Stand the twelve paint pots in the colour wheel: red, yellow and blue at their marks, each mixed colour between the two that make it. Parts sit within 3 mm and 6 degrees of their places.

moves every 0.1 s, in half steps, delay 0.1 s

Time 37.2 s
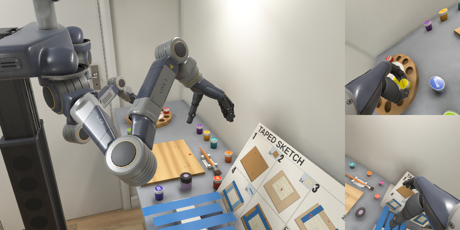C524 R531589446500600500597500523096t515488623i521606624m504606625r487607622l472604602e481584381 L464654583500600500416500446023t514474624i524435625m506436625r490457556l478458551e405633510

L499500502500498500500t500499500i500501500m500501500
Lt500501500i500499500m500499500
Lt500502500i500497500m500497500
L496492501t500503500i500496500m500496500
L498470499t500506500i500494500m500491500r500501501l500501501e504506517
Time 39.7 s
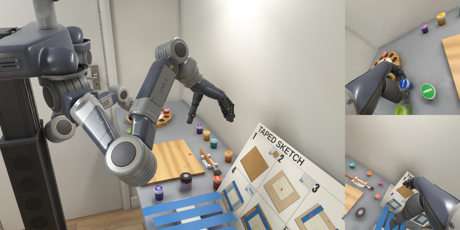C524 R531590446500600500597500523096t515488623i521606624m504606625r487607622l472604602e481584381 L467656561500600500433500426029t515476625i524432626m506431625r490460566l478461559e400616483

Lt500498500i500502500m500505500
Lt500500499m500505500
Lt500497499i500504499m500501499
L498496500t500491498i500506498m500502498r500500499l501500499
L498476500t501486497i499507498m500503498r500500497l501500497
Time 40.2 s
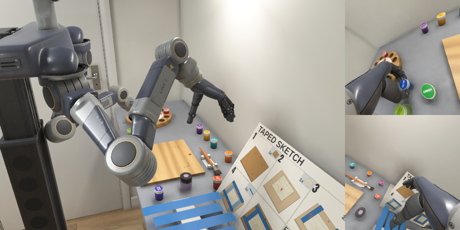C524 R531590446500600500597500523096t515488623i521606624m504606625r487607622l472604602e481584381 L467655561500600500433500426025t515475624i524436626m506435625r490460566l479461559e400616483

L497452503
L495442514m500504499r500500497l501500497
L492446527r500500497e535532533
L485456559t502487497i499507498m500505498l501499498e552552562
L480466587i499508498r500500497l500500498e553570602
